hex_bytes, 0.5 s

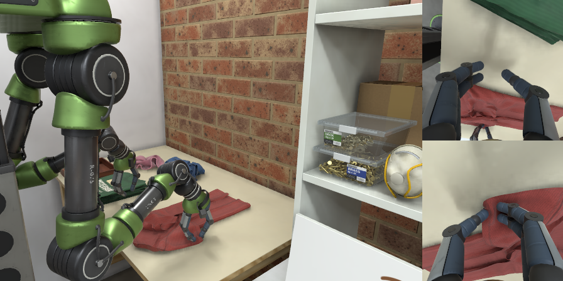R -48 569 898, 0 100 0, -92 0 -39, 14, tips 0 -16 145, 12 15 146, -12 15 146. L -323 504 1106, 0 100 1, 58 -1 81, 31, tips 0 25 145, 12 -23 147, -12 -23 146. Base. Camera 587, 0 27 96, 100 0 0

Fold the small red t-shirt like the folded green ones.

80484F808800800800FFF8008588018007C98058007B9805800800800800800800C0C800800800800800800800800800800800800
